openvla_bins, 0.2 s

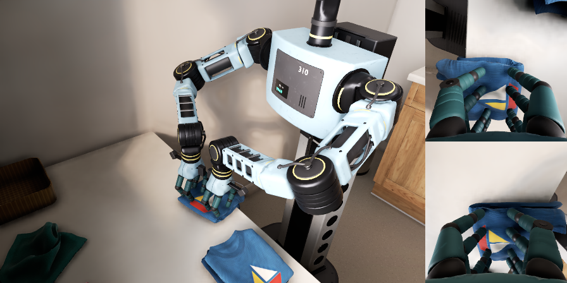R -65 164 1052, 1 84 54, 64 -42 64, 36, tips 19 -26 131, 19 26 131, -19 26 131, -19 -26 131. L 18 201 1004, -6 81 58, -64 42 -65, 35, tips 19 26 131, 19 -25 131, -19 -26 131, -19 25 131. Base. Camera 759, 3 -83 -56

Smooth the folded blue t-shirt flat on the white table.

128 129 128 128 128 128 82 128 128 128 128 128 128 128 128 128 128 128 128 128 128 128 128 128 128 82 127 128 128 128 128 128 128 128 128 128 128 128 128 128 128
